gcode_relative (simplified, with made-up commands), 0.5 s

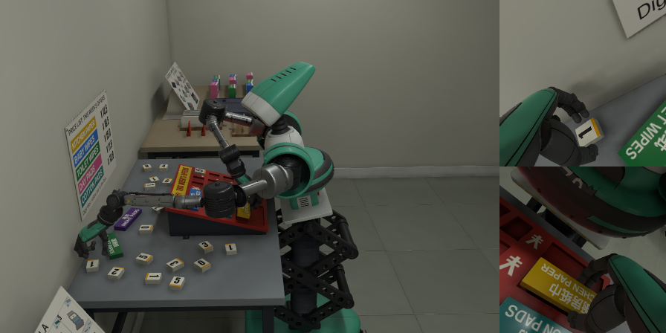R 220 112 86, 27 0 -96, -96 0 -27, 41, tips 15 19 124, 23 75 125, 6 75 125, -10 43 56, -22 42 51. L 720 362 50, -1 0 -100, -99 -15 1, 41, tips 15 -19 125, 24 -75 126, 6 -75 125, -10 -40 66, -21 -39 59. Base. Camera 196 1740 967, 0 -91 -41, -100 1 -2

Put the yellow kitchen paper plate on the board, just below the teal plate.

T1 G91 G1 X3.5 Y-1.5 Z-13.7 A-1.0 B0.1 C-0.3 S26.4
T2 G91 G1 X0.0 Y0.0 Z0.0 A0.0 B0.0 C0.0 S41.8
